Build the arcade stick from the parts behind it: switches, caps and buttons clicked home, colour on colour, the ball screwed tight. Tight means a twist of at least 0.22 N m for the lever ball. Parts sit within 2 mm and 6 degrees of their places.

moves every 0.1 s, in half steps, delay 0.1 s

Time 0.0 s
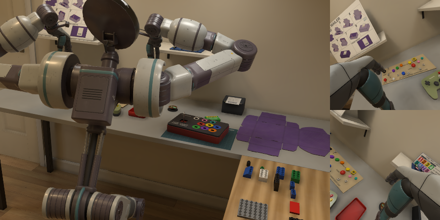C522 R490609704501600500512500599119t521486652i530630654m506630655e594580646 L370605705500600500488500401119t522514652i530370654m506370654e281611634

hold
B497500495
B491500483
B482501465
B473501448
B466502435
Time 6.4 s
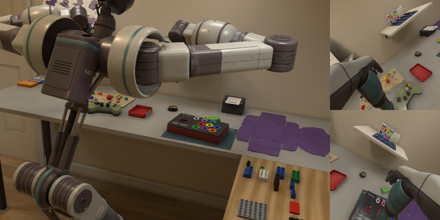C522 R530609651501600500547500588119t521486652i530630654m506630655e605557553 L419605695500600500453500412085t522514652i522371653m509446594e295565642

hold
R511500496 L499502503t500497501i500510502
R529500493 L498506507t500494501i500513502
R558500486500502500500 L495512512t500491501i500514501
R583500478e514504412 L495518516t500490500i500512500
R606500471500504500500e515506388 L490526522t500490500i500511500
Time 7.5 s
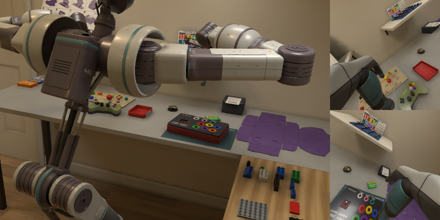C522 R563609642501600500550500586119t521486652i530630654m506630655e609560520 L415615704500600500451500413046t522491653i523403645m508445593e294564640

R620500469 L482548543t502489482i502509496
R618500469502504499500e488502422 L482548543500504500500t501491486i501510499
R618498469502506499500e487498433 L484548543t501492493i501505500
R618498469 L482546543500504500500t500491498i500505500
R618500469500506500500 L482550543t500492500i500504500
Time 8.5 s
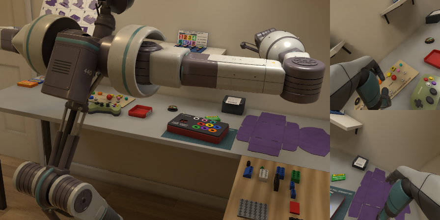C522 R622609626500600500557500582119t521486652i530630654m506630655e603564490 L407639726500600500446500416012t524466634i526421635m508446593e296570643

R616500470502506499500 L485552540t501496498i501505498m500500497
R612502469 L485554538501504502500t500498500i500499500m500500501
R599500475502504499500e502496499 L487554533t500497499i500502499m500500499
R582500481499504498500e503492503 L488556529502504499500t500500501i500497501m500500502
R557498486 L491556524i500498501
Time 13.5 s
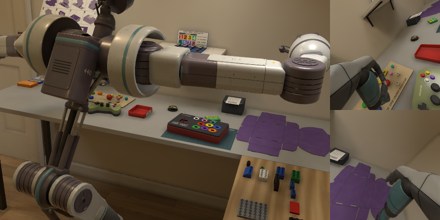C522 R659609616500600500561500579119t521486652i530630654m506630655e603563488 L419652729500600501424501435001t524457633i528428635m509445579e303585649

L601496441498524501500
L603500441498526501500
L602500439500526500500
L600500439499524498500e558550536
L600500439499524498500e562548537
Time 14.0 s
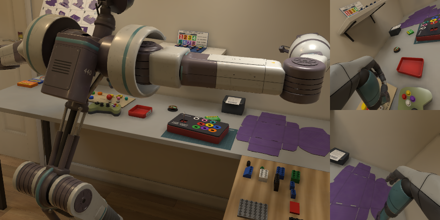C522 R659609616500600500561500579119t521486652i530630654m506630655e603563488 L443652714500600501412500452001t524457633i528428635m509444578e314599658

L601498441500524500500e569548539
L602500439500524500500
L602500439500524500500
L602500439500524500500
L600498439499524498500
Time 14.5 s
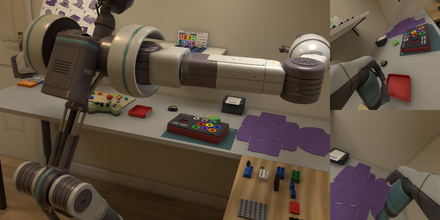C522 R659609616500600500561500579119t521486652i530630654m506630655e603563488 L468652698500600500404500471001t524457633i528428635m509444578e332611667

L600500439499524498500
L600500439500524500500
L602500439500524500500e600526532
L600500439500526500500
L601500441500524500500
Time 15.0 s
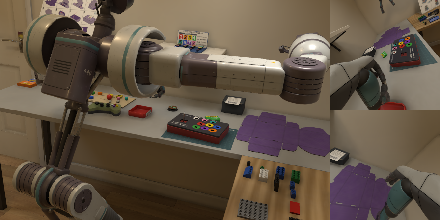C522 R659609616500600500561500579119t521486652i530630654m506630655e603563488 L494652683500600500400500492001t524457633i528428635m509444578e356621674

L600498439500524500500
L600498439500524500500
L600498439500524500500
L600500439500524500500
L600500439499524498500
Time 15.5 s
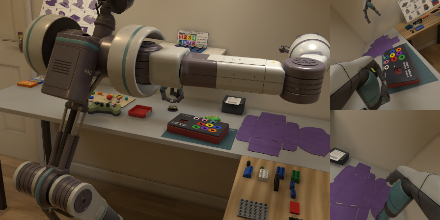C522 R659609616500600500561500579119t521486652i530630654m506630655e603563488 L519652668499600500401499513001t524457633i528428635m509444578e383626679

L600500439499524498500
L600502439499524498500e608498498
L600504439502524499500
L595518443502524499500
L586530446499522498500
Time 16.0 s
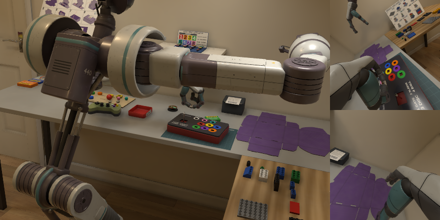C522 R659609616500600500561500579119t521486652i530630654m506630655e603563488 L544652653500600500406499533001t524457633i528428635m509444578e411626678

L563546461499518498500
L540554475499512498500
L518546490500508500500
L505532496
L501514502
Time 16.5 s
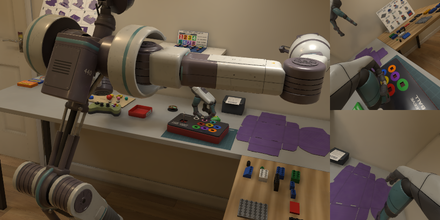C522 R659609616500600500561500579119t521486652i530630654m506630655e603564488 L556663645499600500411499545001t524457633i528428635m509444578e426630673

hold
hold
hold
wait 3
L496508501500498500500
L492516502499494498500
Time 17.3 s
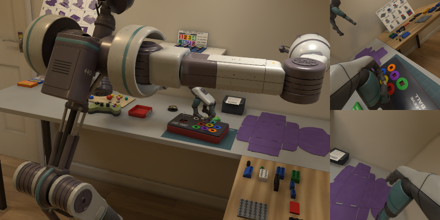C522 R659609616500600500561500579119t521486652i530630654m506630655e603563488 L556664645500600500411500545001t524457633i528428635m509444578e425631672

L490522501500492500500
L492520500500492500500
L496514501
L498510501
L500506500
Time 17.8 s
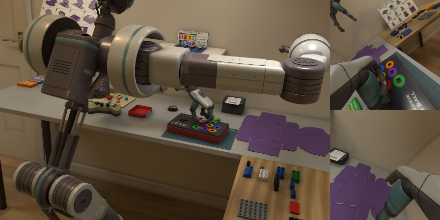C522 R659609616500600500561500579119t521486652i530630654m506630655e603564488 L554669646500600500408500540001t524457633i528428635m509444578e422633671

L500508500t503491497
L500508500
L500506500
L500504500
hold
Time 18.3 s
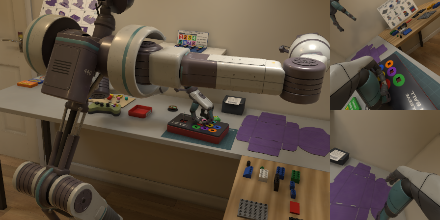C522 R659609616500600500561500579119t521486652i530630654m506630655e603563488 L554670646500600500408500540001t526457633i528428635m509444578e422634671

hold
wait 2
Lt500495498i500504498
Lt499500500i500501500
Lt500501500i500499500
hold
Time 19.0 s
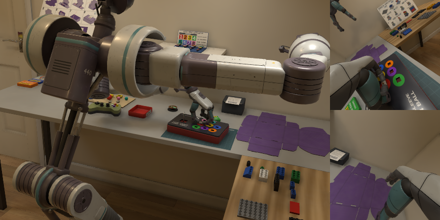C522 R659609616500600500561500579119t521486652i530630654m506630655e603563488 L554670646500600500408500540002t525458633i527428635m509444578e422634671

Lt501501500i500498500
hold
Lt501505500i500495501
Lt501505500i500494501
Lt500505500i499494501
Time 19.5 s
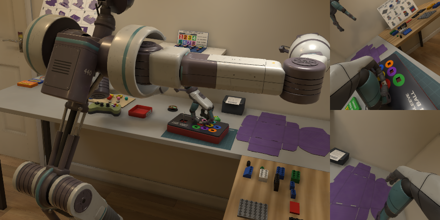C522 R659609616500600500561500579119t521486652i530630654m506630655e603563488 L554670646500600500408500540005t526460633i528425634m509444578e422634671

Lt500503500
Lt500501500
Lt498499500i498497501m500502514
L500498500t498498499i499500500
L500488500t499495498i500504499m500500508
